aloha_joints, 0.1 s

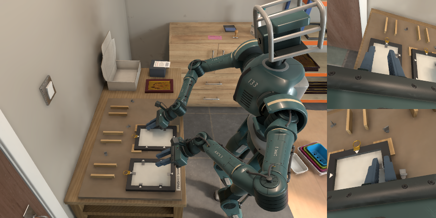R joints 61 23 -92 93 9 -69 -92, 573 -58 892, 79 1 -62, 1 -100 0, 13. L joints 101 70 -119 132 22 -58 -92, 495 271 1038, 82 0 -57, 0 -100 1, 30. Torso joints 454. Base. Camera 443 872 1870, 4 -74 -67, -100 -4 -2
[1.766, 1.225, -2.073, 2.296, 0.388, -1.007, -1.607, 0.27, 1.064, 0.409, -1.598, 1.624, 0.158, -1.207, -1.602, 0.12, 0.454, 0.000, 0.000, 0.000]

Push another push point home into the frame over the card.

[1.766, 1.225, -2.074, 2.295, 0.387, -1.006, -1.607, 0.27, 1.066, 0.407, -1.597, 1.624, 0.160, -1.212, -1.603, 0.12, 0.454, 0.000, 0.000, 0.000]
